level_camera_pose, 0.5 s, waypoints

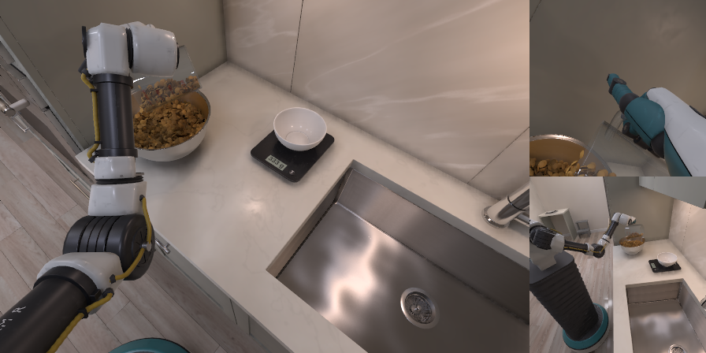R -279 383 587, -24 88 42, -46 -48 75, 0, tips 66 95 79, 22 45 60, 5 46 58, -12 44 54, -29 47 55. Camera 1550, 3 81 58, 100 -4 0
R430596397476588542454452575000t500500500i500500500m500500500r500500500l500500500

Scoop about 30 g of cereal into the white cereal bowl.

R430596397478588542453452575000t498500501i500501497m500501497r500501498l500501500
